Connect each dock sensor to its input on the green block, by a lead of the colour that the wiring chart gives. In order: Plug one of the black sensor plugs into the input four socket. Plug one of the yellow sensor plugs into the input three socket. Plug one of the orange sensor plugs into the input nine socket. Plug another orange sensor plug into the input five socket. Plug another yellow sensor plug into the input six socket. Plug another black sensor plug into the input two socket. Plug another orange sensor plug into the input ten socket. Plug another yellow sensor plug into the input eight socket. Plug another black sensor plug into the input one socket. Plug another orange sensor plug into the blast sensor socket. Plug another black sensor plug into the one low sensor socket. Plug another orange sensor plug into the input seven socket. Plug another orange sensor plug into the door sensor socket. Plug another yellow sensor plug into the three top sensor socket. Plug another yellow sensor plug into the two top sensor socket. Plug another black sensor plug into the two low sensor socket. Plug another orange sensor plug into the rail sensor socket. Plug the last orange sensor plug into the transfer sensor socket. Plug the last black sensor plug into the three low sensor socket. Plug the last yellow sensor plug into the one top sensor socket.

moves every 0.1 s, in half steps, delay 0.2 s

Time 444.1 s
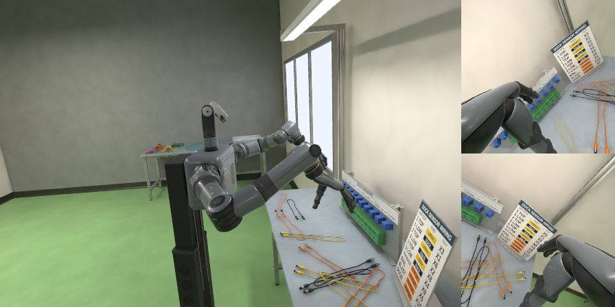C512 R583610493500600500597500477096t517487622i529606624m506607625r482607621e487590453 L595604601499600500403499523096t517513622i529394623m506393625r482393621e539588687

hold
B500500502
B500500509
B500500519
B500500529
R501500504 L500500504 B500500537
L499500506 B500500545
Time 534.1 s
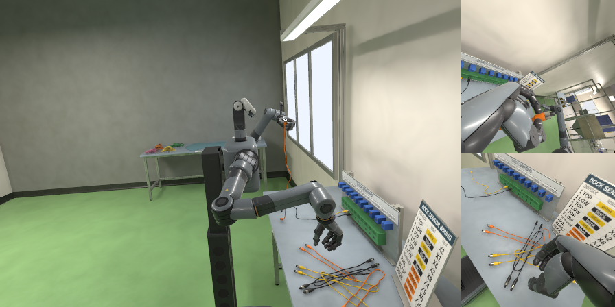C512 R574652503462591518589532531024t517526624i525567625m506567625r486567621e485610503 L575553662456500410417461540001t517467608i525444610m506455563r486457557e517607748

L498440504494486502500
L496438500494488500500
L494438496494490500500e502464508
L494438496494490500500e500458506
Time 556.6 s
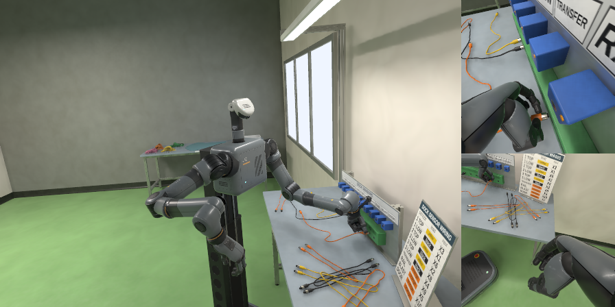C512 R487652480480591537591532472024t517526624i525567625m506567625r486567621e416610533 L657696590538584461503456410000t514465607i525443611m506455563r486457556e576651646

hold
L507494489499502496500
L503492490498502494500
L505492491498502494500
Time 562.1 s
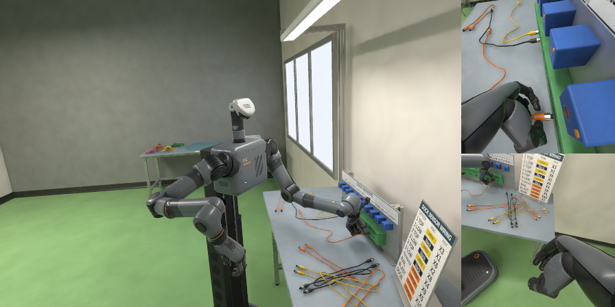C512 R487652480480591537591532472024t517526624i525567625m506567625r486567621e416610533 L655698589546583467524453415008t517471607i525436609m506456575r487460566e574652641

Lt500496500i499505500
Lt500502500i499505500
Lt500502500i500501500
Lt501497498i500504497m500500499r500500499
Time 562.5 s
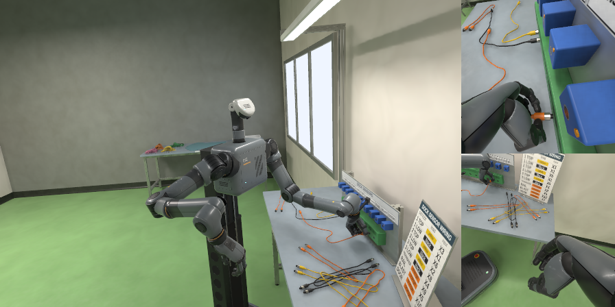C512 R487652480480591537591532472024t517526624i525567625m506567625r486567621e416610533 L655698589546583467524453415003t517468608i525442609m506456575r487460566e574652641

Lt501491496i499507495m500500497r500500497
L500500500t501494497i500505497
Lt501493498i499506498m500500497r500500497
Lm500500497r500500497
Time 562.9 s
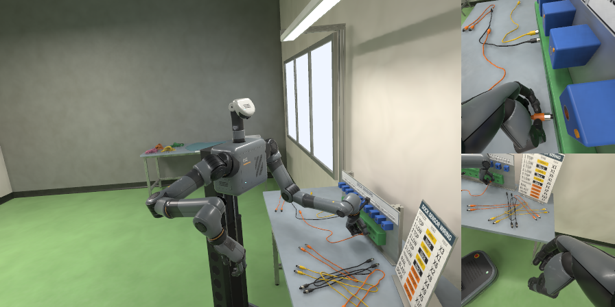C512 R487652480480591537591532472024t517526624i525567625m506567625r486567621e416610533 L655698589546583467524453415002t517468607i525444608m506456573r487460564e574652641

Lt501492497m500500497r500500497
Lt501491497i499507497m500500497r500500497
Li500508496m500500497r500500497
Lm500500497
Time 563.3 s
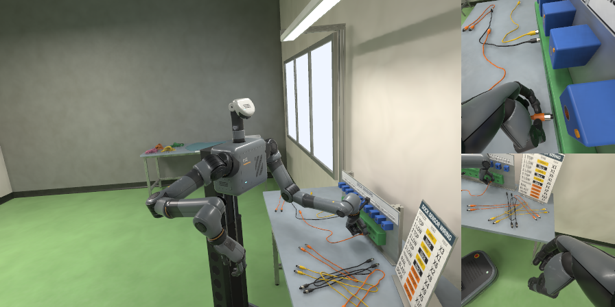C512 R487652480480591537591532472024t517526624i525567625m506567625r486567621e416610533 L655698589546583467524453415001t517468607i525444609m506456569r487460561e574652641

Lt502491496m500500497r500499498
Li499509495m500500497
Lt502490496m500499498r500499499
L502498499t503486493i499513492r500498499
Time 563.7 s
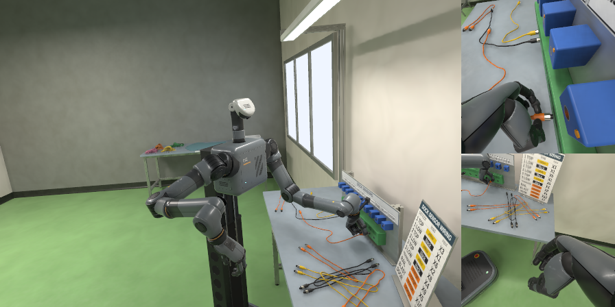C512 R487652480480591537591532472024t517526624i525567625m506567625r486567621e416610533 L655698589546583467524453415001t516467608i525444609m506456565r487459558e574652641

L506492495500500497500t504482491i499516490
L508490491t504481490i499517488
L512490490t505480489i499519486
L515490490499500496500t505479488i498521484
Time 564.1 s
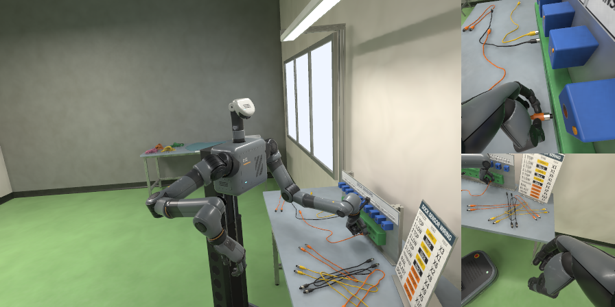C512 R487652480480591537591532472024t517526624i525567625m506567625r486567621e416610533 L655698589546583468524453415000t516466608i525444609m506455564r486457557e574651641

L517488489
L518490491t506479488i498523484
L518490491i498523483
L518492491
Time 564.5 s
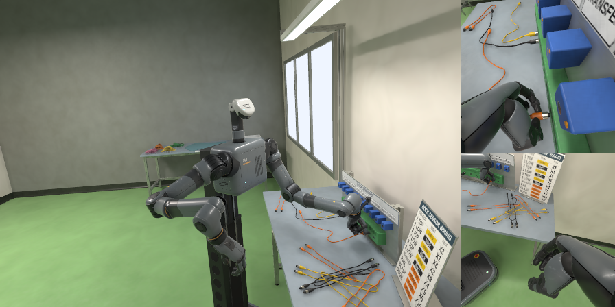C512 R487652480480591537591532472024t517526624i525567625m506567625r486567621e416610533 L656697588547582468524453415000t514464607i525443610m506455564r486457556e575651640

hold
L514492489
hold
hold
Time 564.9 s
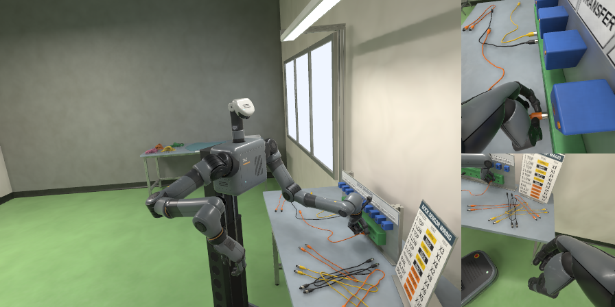C512 R487652480480591537591532472024t517526624i525567625m506567625r486567621e416610533 L657697588547582468524453415000t513463607i525442610m506455564r486457557e576650639

hold
L505492493499502496500
R500502497 L505492496499502493500
L506490495499502493500
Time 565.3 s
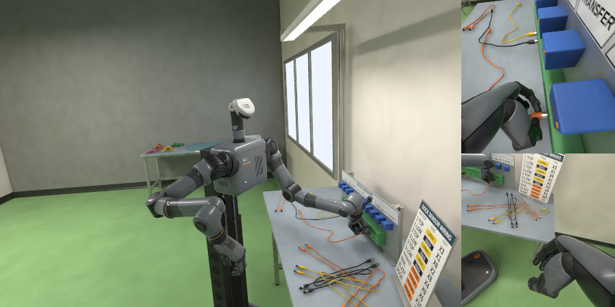C512 R487652480480591537591532472024t517526624i525567625m506567625r486567621e416610533 L657697588547582468524453415000t513463607i525442611m506455564r486457557e576650639

L509488493
R500500500 L511486491499502493500
L514486489498502491500
hold
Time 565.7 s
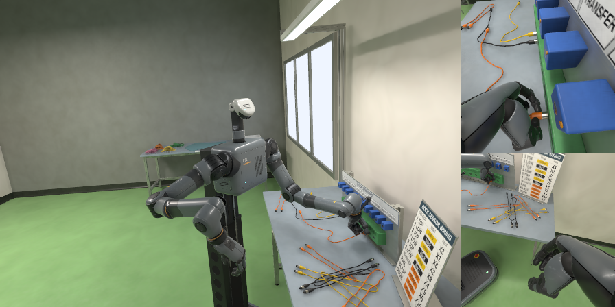C512 R487652480480591537591532472024t517526624i525567625m506567625r486567621e416610533 L657697588549581468523453415000t513463607i525442611m506455564r486457557e575651640

L515486490
L515486490
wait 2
Rt500499500i500502500m500500499 L515486490
Rt499491501i501511502m500493495r500495497
Rt499477502i502524502m500479477r501482485
Rt500469500i503531499m500478462r502473465
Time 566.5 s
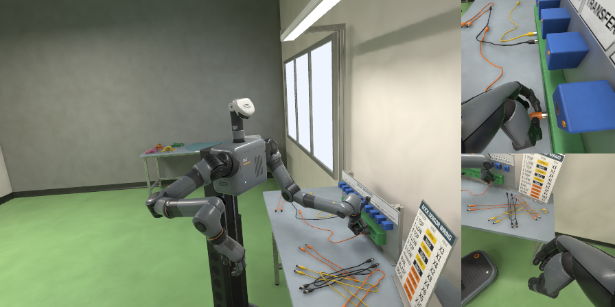C512 R487652480480591537591532472024t517526624i525568625m506567625r486567621e416610533 L658697588551580468522452415000t513463607i525442611m506455564r486457557e575651640

Rt501471497i503525497m500488461r501481456
Rm500498479r500493465
Rm500499492
Rt500497499m500500496r500501493
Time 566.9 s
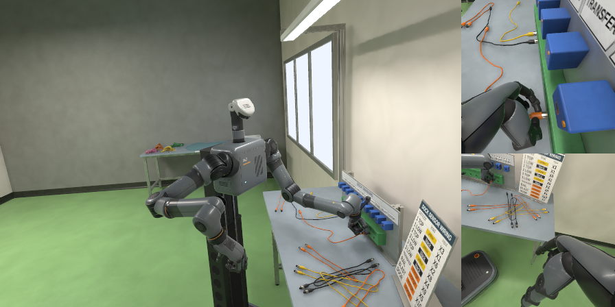C512 R487652480480591537591532472060t517495624i528600625m506543586r487540585e416610533 L658697588551580468522452415000t513462607i525442611m506455564r486457557e575651640

hold
Rr500500499
Rm500500499
hold
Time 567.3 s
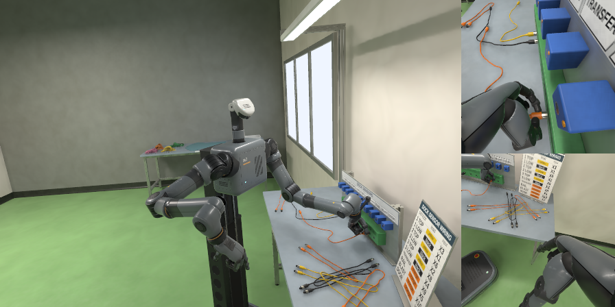C512 R487652480480591537591532472071t517487622i529605624m506544576r487540567e416610533 L658697588551580468522452415000t513462607i525442611m506455564r486457557e575651640

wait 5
R523508520500496500500t500509502i500497501
R545518541502492499500t500515502i499492501 Lt506488493i499517488m500501503r500501502
R561524557503488498500t500516497i499489501 L514484492t505501499i500503495m500502507r500503506
R568526566503486498500t500511494i499488499 L512484493t503510501i501493498m500500506r500501506
R571528569502486496500t500510488i499489494 L498484497t503512501i501494497m500500506r500501506
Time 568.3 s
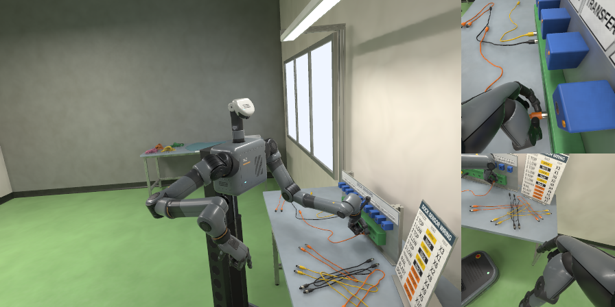C512 R491654484479591537592531475060t517496624i529601625m506544575r487540567e416611533 L658697588551580468522452415000t513462607i525441611m506455564r486457557e575651640

R569528570502486496500t500512487i499488487 L477480500i501495498m500500506r500500505
R568528571502486496500t500511491i499489486 L463470504502504499500i500498500m500500504
R568526571502486496500t500510495i499490490 L457462504502510499500t500501500
R569526573502486496500i499490496 L460472504501524502500i500501501e483512534
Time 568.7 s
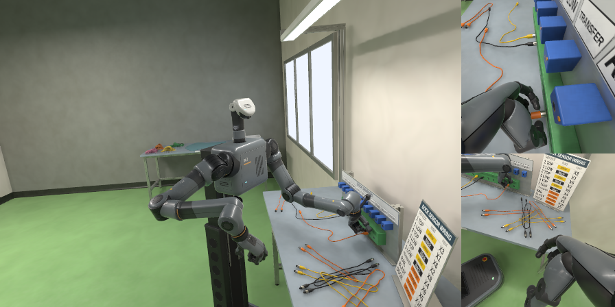C512 R507660499477590536594530485034t517513612i527583618m506544575r487540567e419613531 L657693587552579467520451415011t517473607i526434608m506456573r487460565e574652641

R570526572502486496500t500505499 L465486505503538503500e486510547
R572526570502486496500t500502500i500495500 L464494506504550502500e485510558
R572526573502486496500i500496500 L459492507504558502500e484508567
R570528572502486496500t500501500 L460488517504562502500e486504575
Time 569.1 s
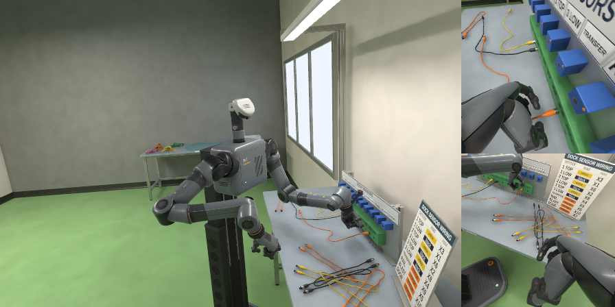C512 R521666515475590535596528496018t517523607i526570609m506544575r487540567e425616525 L648687588545580459506452412013t518474607i526434609m506456575r487459567e569654648

R569528570503486498500t500502500 L465484530504564502500e489496583
R570528572505486496500t500500499i500498500 L476482540504564502500e496488588
R570528572503486495500t500505499i499494498m500500498r500500498 L488480546506564501500e503482587
R572528571502486496500t500501500i500499500m500501500r500500501 L495480548506564501500e506474585
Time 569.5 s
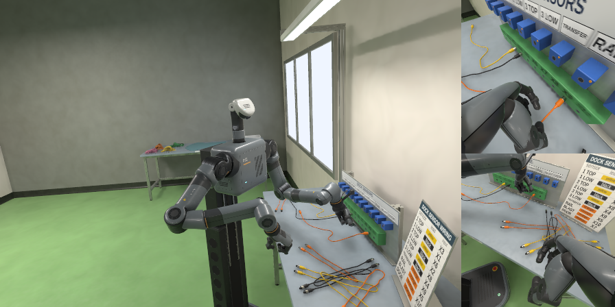C512 R536672530472590533596527508014t518525607i526566609m506544575r487540567e438624519 L639685591522582447466455417012t517474607i526434609m506456575r487459567e566655664

R572528571503486498500t500505499i500497499m500500498r500500499 L498478548504566499500e509468582
R570530572503486498500t500499501i501503501m500500501r500500501 L499478547504566499500e508462578
R569530570503486498500 L502478547504564499500e511460571
R569530570502486496500 L503478546503564498500e511456565
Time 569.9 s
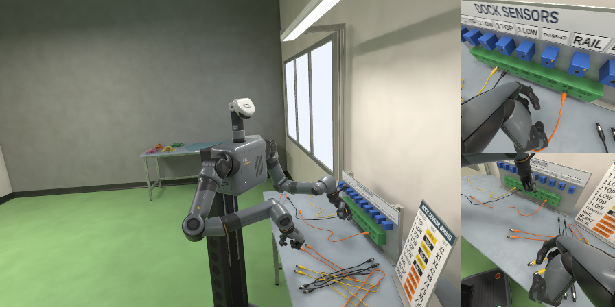C512 R552678546470590532595525519009t518528607i525563608m506544574r487540566e454634518 L636681601495584445431458441012t517474607i526434609m506456575r487459567e567650683

R569532570503486495500 L503478546505564496500
R568534569505486496500 L503478546505564496500
R567538567503486498500 L503478546503564498500
R564544564503488498500 L503478546502564496500
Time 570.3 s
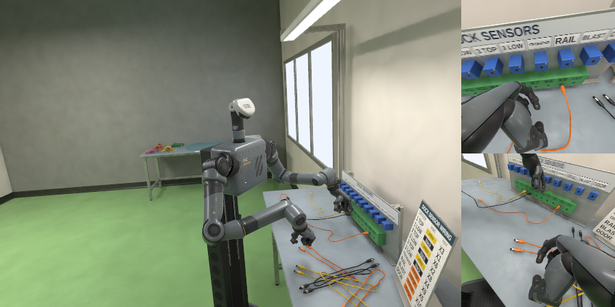C512 R567685562468590531593523530011t517527608i526566609m506544575r487540567e472642522 L635676612472586456411460479012t517474607i526434609m506456575r487459567e570640697

R559552558503488498500 L503478546502564496500
R542558543503490498500 L503480546502564496500
R527558527502494496500 L503478546501564494500
R512538511500498497500 L501478546501564494500
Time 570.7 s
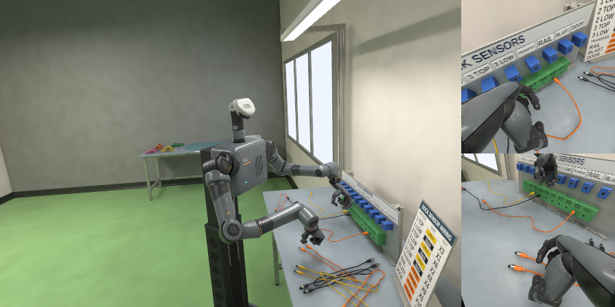C512 R581695576465589530589521541012t517526608i526566609m506544575r487540567e490645528 L635671623458587476410463523012t517474607i526434609m506456575r487459567e572630707

L499478544501564494500
L498480540500560497500
L500482538500554497500
L502482537500542497500
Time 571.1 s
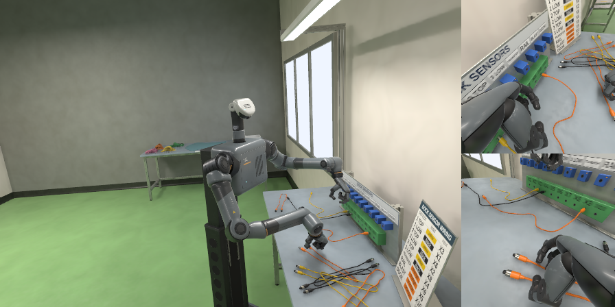C512 R584703579465589529588520544012t517526608i526566609m506544575r487540567e494646532 L636667633455589497430466562012t517474607i526434609m506456575r487459567e575622711

L500484536499530498500
R500500500 L500490523500516500500
hold
hold
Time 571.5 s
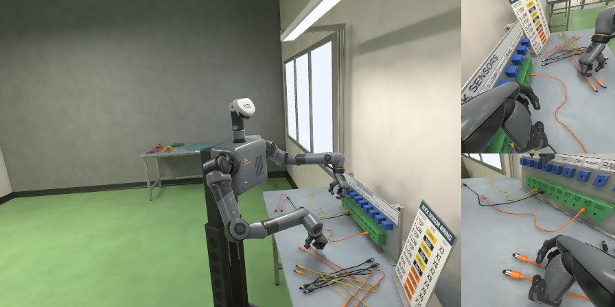C512 R584703579465589529588520544012t517526608i526566609m506544575r487540567e494647532 L636663642458590511453468582012t517474607i526434609m506456575r487459567e577619712

hold
R481514518 L500500500
R461530534
R459538535
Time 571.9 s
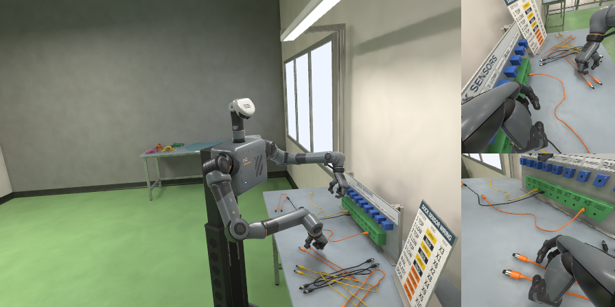C512 R584703579465589529588520544012t517526608i526566609m506544575r487540567e494647532 L636663643458590512455468583012t517474607i526434609m506456575r487459567e577618712

R470536527
R486532514
R495526504
R500514500
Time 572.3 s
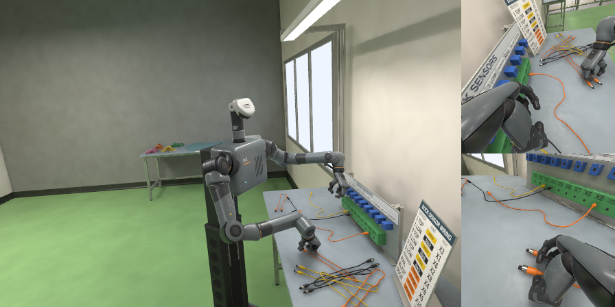C512 R577710586465589529588520544012t517526608i526566609m506544575r487540567e488650535 L636662643458590512455467583012t517474607i526434609m506456575r487459567e577618712

R499506498i500501501
Ri500502502
Ri500503502
hold
